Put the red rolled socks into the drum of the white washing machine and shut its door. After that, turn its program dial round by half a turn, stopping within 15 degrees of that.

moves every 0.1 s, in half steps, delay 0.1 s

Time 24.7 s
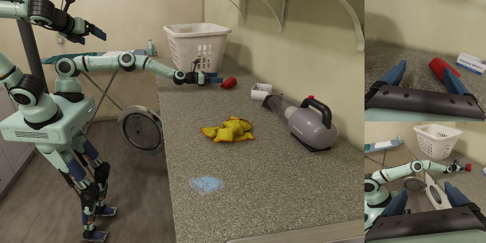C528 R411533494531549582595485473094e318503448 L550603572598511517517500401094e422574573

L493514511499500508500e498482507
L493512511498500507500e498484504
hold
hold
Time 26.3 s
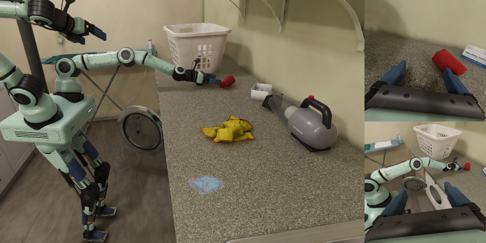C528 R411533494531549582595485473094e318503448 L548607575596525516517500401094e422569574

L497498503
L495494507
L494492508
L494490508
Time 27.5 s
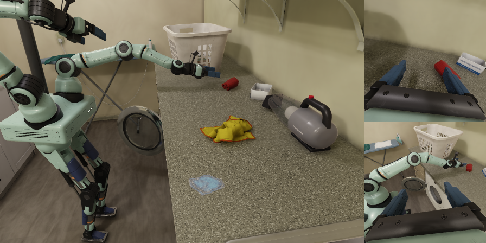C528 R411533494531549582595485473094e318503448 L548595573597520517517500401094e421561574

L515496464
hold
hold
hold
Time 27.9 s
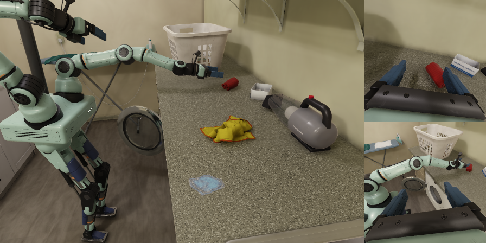C528 R411533494531549582595485473094e318503448 L550594568597519517517500401094e422564569

hold
L500506487500506500493
L497514474500512500479
L493522454500522500500
L492530441502528499482
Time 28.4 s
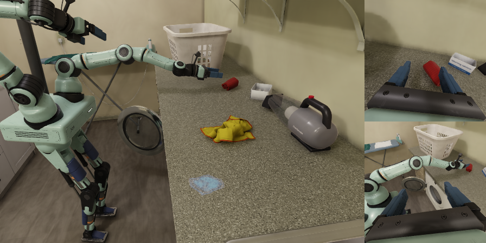C528 R411533494531549582595485473094e318503448 L550596564598519510511500401073e421564571

L495542439502528499500
L502554446500522500494
L511550467
L521542485
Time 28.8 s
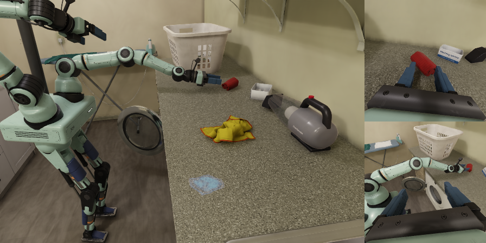C528 R411533494531549582595485473094e318503448 L550604555598519497497500400049e422571572

L526534507500498503500
L524516501500500500500
L516502492e497572440
Le495552460
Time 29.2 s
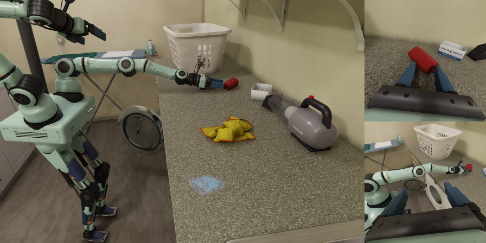C528 R411533494531549582595485473094e318503448 L553607555598520497497500400049e423580565

L505500491
hold
L499500498500500497500
hold
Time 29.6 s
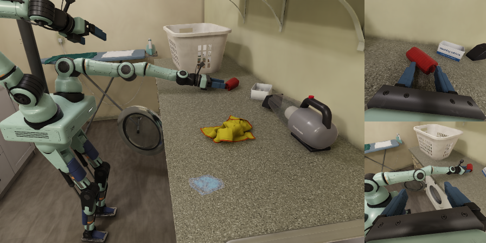C528 R411533494531549582595485473094e318503448 L554607554598520496496500400049e422586560

hold
hold
L500500500500500500482
hold
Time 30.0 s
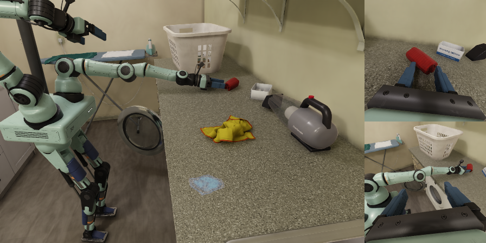C528 R411533494531549582595485473094e318503448 L554607554598519496496500400038e422586560

L500498500500500500487
hold
hold
hold
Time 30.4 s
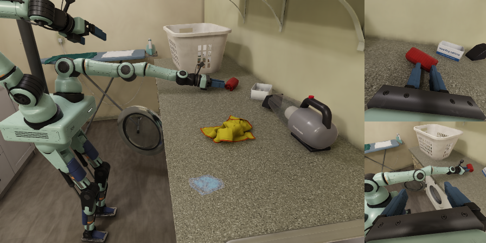C528 R411533494531549582595485473094e318503448 L554607553598520496496500400025e422585560

L500500500499500498494
L500500500
hold
hold
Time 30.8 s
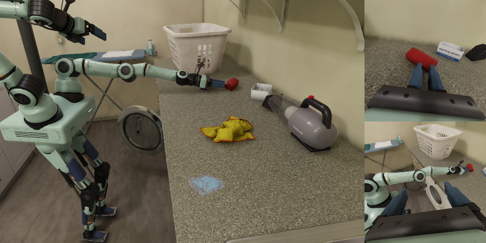C528 R411533494531549582595485473094e318503448 L554607554598519496496500400019e422586560

hold
L500500500500500500496
hold
hold
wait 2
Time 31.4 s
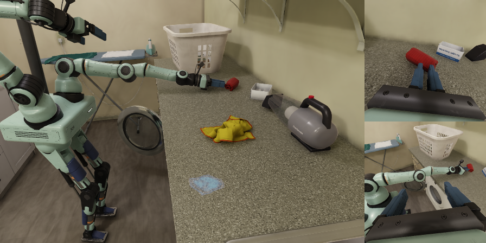C528 R411533494531549582595485473094e318503448 L554607554598519496496500400016e422586560

hold
L495512512501496502500e503468531
L487502506501498502500e503438560
L477490501500500500500e500422578
L472478492500504497518e496434566
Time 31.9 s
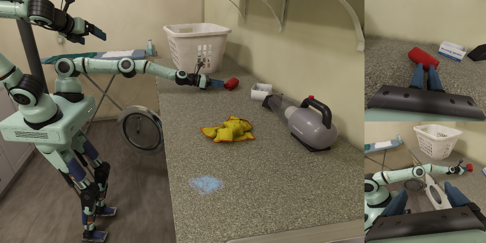C528 R411533493531549582595485473094e318503448 L553607555598520498498500400015e423581564

L478462495
L484458503502500499532
L492456512502492499500
L498456523500484497522
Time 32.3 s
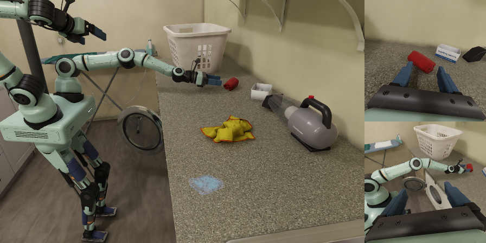C528 R411533494531549582595485473094e318503448 L549600555598518498498501400064e421568574

L503464526500478494500
L508472525500476494509
L507482520500478494500
L504486515500482497500
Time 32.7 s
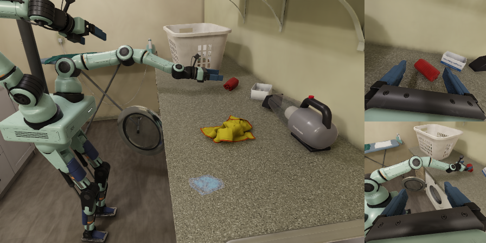C528 R411533494531549582595485473094e318503448 L550595559598515510510501400094e422566571

hold
hold
hold
hold
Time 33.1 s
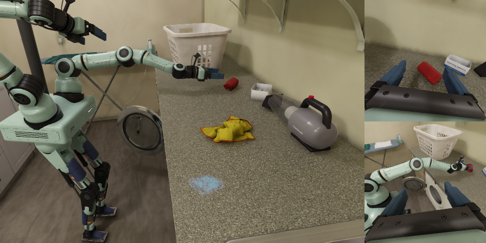C528 R411533494531549582595485473094e318503448 L550594560598515516516501401094e422567568

L501500502
Re501494510 Le502516514
Le502522522
hold
hold
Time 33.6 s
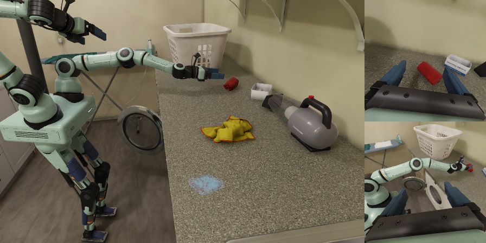C528 R411533494531549582595485473094e318503449 L550594561598515516516500401094e422569571

L500498497500500497500
hold
L500500500
hold
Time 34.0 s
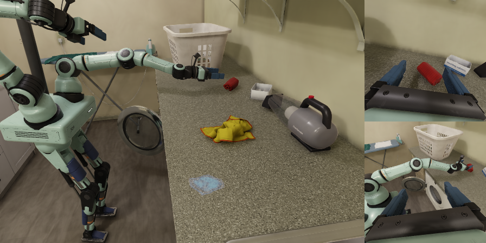C528 R411533494531549582595485473094e318503449 L550593560598514516516500401094e422570571

L506502508500500497500
L518506519502498493500
L526510525502498490500
L523512525502498490500
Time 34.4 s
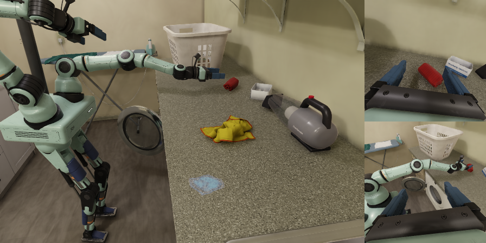C528 R411533494531549582595485473094e318503449 L552594562598511517517500401094e422572570

L514514517499498493500e500558456
L505516509e500540469
L501516504e499526483
L498516501502500499500e499512496
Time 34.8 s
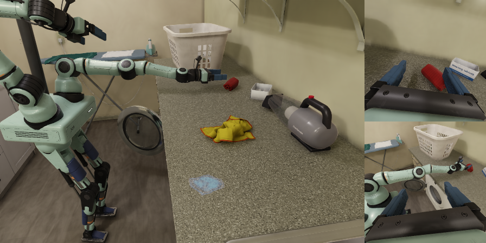C528 R411533494531549582595485473094e318503449 L554597565598507517518500402094e423583561

L498516501e500510500
L498516501
L500512500
hold
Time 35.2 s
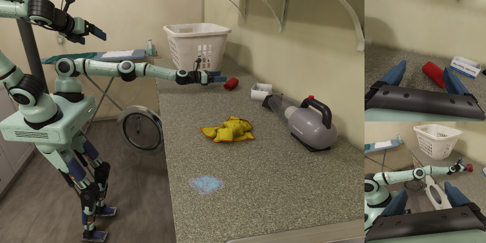C528 R411533494531549582595485473094e318503449 L554600566598507518518500402094e422585561

hold
hold
L498502501
L498506501
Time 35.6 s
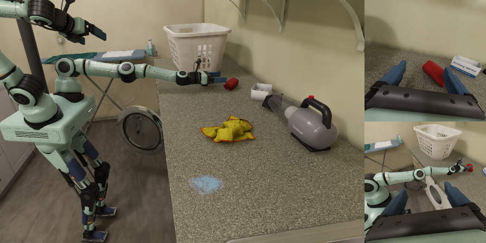C528 R411533494531549582595485473094e318503449 L554600565598507517517500402094e422586560

L497508500
L495506497
L493504498
L493502498
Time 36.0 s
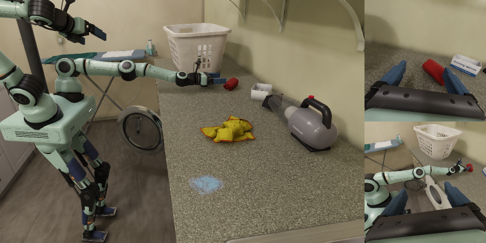C528 R411533494531549582595485473094e318503449 L553601565598507518518500402094e423583565

L496502498
hold
hold
hold
L503492500
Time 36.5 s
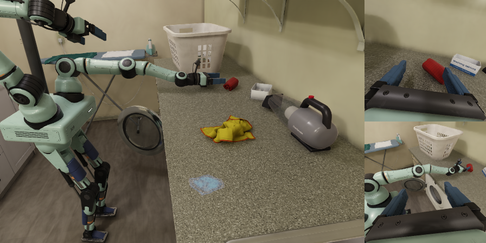C528 R411533494531549582595485473094e318503449 L553601565598507518518500402094e423582566

L505486503
L508488504
L507498505
L503506500
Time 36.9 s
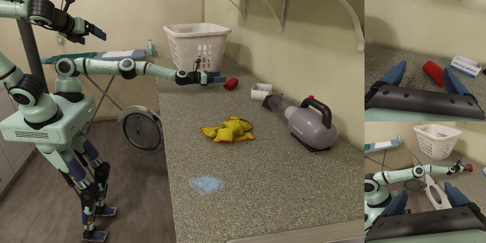C528 R411533494531549582595485473094e318503449 L554600565598507517517500402094e423583565

L500510500498500501500
L498510501
L500510503
hold
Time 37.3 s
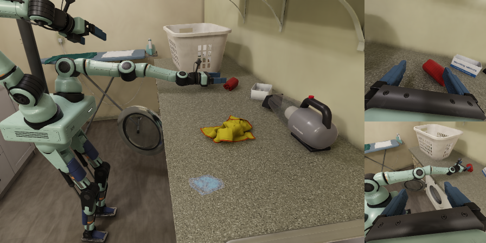C528 R411533494531549582595485473094e318503449 L554601566598508517517500402094e422585562

hold
hold
L499502498
L499504498
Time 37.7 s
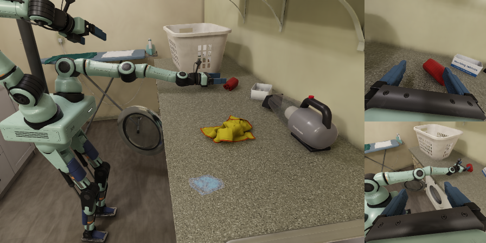C528 R411533494531549582595485473094e318503449 L554602566598508517517500402094e422586562

L500506500
L500506500
L499506498501500502500
hold
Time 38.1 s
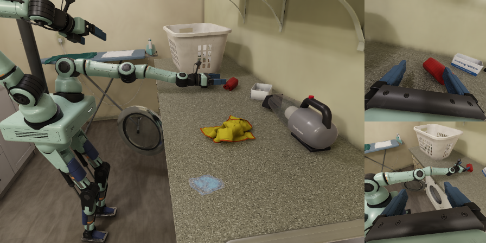C528 R411533494531549582595485473094e318503449 L554603565598508517517500402094e422587561

hold
L496502501500500503500
L493502498
L492500499
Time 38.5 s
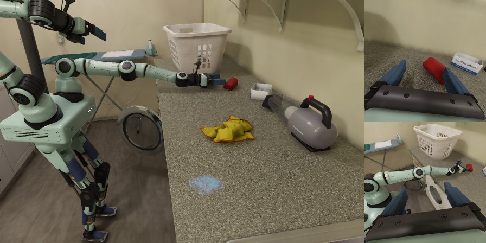C528 R411533494531549582595485473094e318503449 L553603566598509518518500402094e423583565

hold
hold
hold
hold
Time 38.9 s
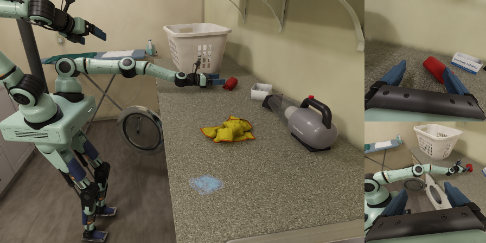C528 R411533494531549582595485473094e318503449 L552603565598509517517500402094e423582567

L497502497
L495504497498500501500
L492504496500498503500
L490502498500498503500
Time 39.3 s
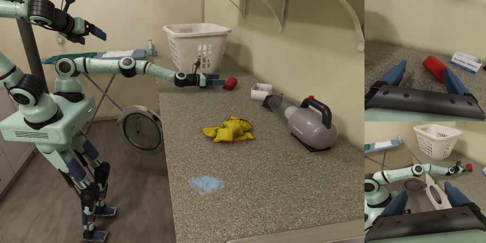C528 R411533494531549582595485473094e318503449 L552604565598510518518500402094e423580569

L491502495500498503500
L490504498
L493502498498498501500
hold
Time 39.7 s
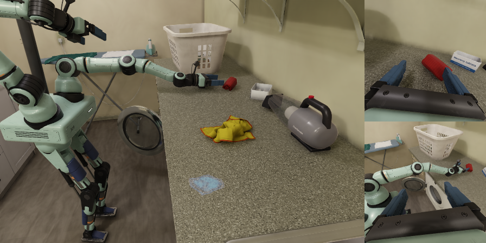C528 R411533494531549582595485473094e318503449 L550604564598511519519500402094e422578571

hold
hold
L502492499
L501484502
L504474505500502500500
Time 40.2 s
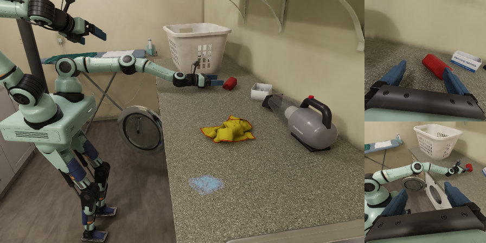C528 R411533494531549582595485473094e318503449 L550603564598511519519500402094e422577571

L506470508
L516474510
L525482511
L524496506
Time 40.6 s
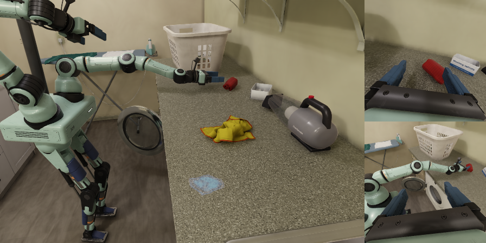C528 R411533494531549582595485473094e318503449 L552598566598511518518499402094e423578569

L514504504502500499500
L506510500
L500516503e497522484
L500518500
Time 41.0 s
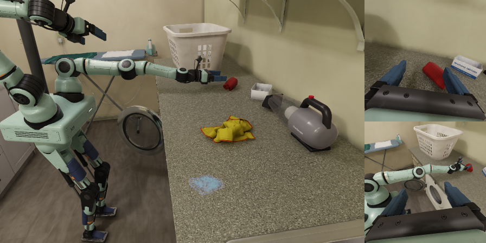C528 R411533494531549582595485473094e318503449 L554599566598511518518500402094e423583562

L498518501502502499500e499512498
L498516501e500508503
R500500500 L498516501e499502511
L497510503e501492520
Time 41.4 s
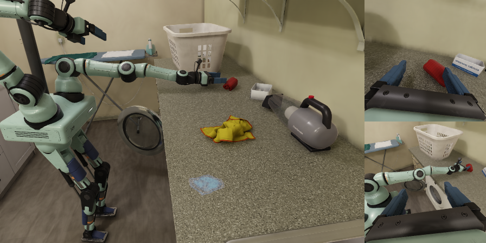C528 R411533494531549582595485473094e318503449 L554602566598510517517501402094e422586560

L497508503e502488522
hold
hold
hold
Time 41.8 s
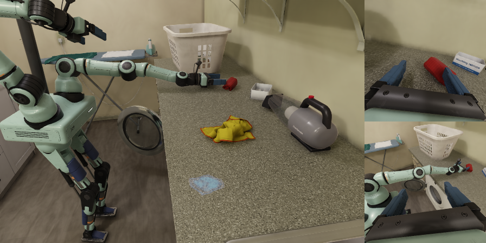C528 R411533494531549582595485473094e318503449 L554604567598510517517500402094e423584564

hold
L501502502500500500500
hold
hold
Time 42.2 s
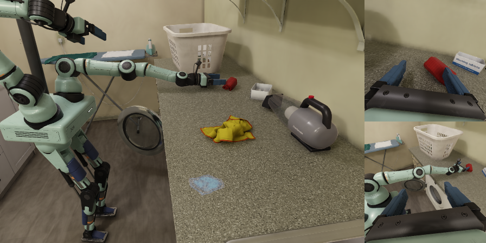C528 R411532494531549582595485473094e318503449 L554604567598510517517500402094e423585564

L500504500500500503500
L498508501498500507500
L498510501498500510500
L498510501498500510500
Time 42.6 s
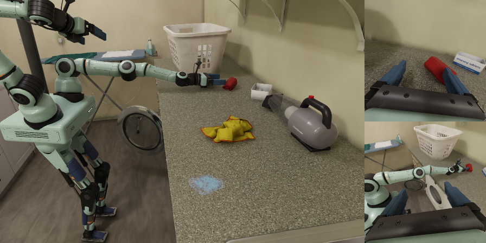C528 R411533494531549582595485473094e318503449 L553605567598512517517500401094e423584564

L498512501499500511500
L498510501501500510500
L500508503501500507500
hold
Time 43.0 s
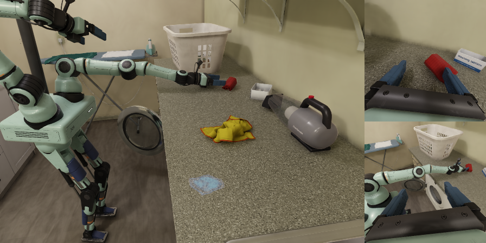C528 R411532494531549582595485473094e318503449 L553606567597517517517500402094e423583564

hold
hold
L499506498
L497508500
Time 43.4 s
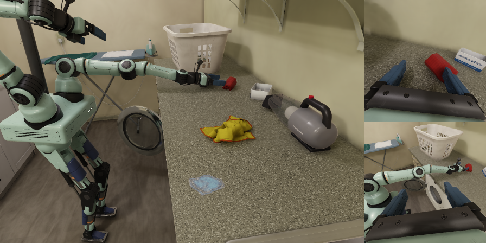C528 R411533494531549582595485473094e318503449 L553606568597518517517500401094e423584564

L494508502
L493508504
L491506505501500502500
L491506505
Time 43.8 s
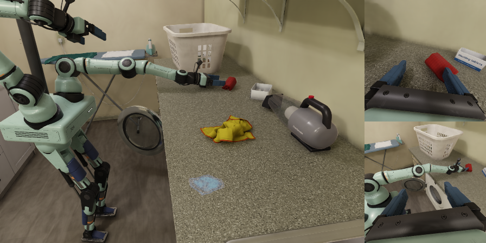C528 R411532494531549582595485473094e318503449 L552606568597518517517499401094e423581567

hold
hold
hold
hold
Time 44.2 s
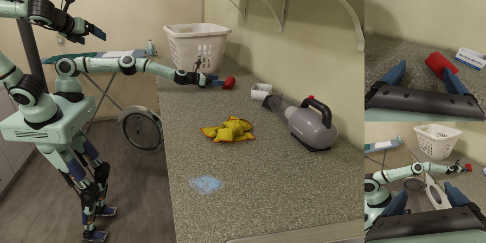C528 R411532494531549582595485473094e318503449 L551606568597519517517499401094e423579571

hold
hold
hold
hold
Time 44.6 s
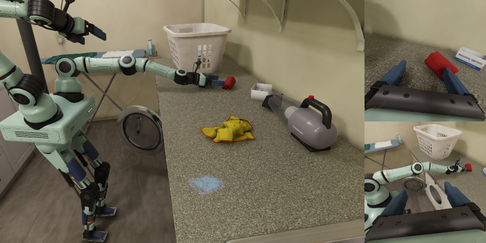C528 R411532494531549582595485473094e318503449 L551606568597519517517499401094e423579571

hold
hold
hold
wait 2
L498506501501500504500
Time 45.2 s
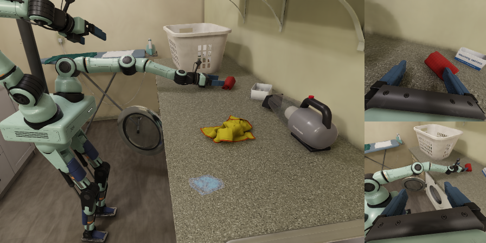C528 R411532494531549582595485473094e318503449 L551606568597519517517499401094e423579571

L497508503
L495508504501500507500
L494508505502500509500
L493508504502500509500
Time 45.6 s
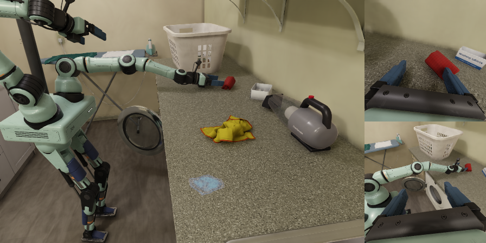C528 R411532494531549582595485473094e318503449 L551607568596522517517499401094e422577572

L493506504502500509500
L494508502
hold
hold
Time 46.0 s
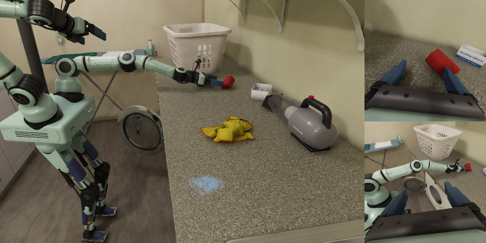C528 R411532494531549582595485473094e318503449 L550607569596525516517500401094e422575574

hold
hold
hold
L501502502
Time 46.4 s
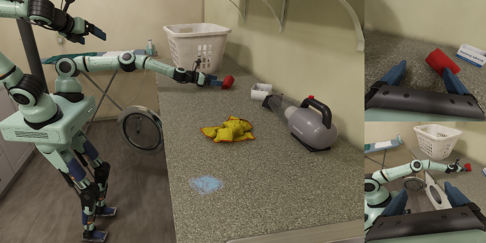C528 R411532494531549582595485473094e318503449 L550607569596525516517500401094e422575574

L501498502502500499500
L501494502502500496500
L501494502503500495500
L501492502
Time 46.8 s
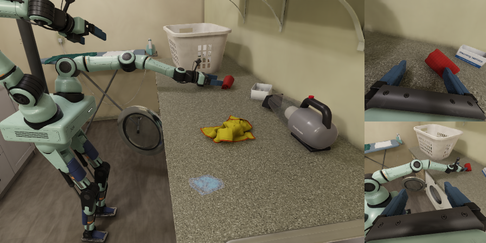C528 R411532494531549582595485473094e318503449 L550606569596523516517500401094e422575574

L501490502502500496500
L500486500502500496500
L498484501500500494500
L500480500502500496500
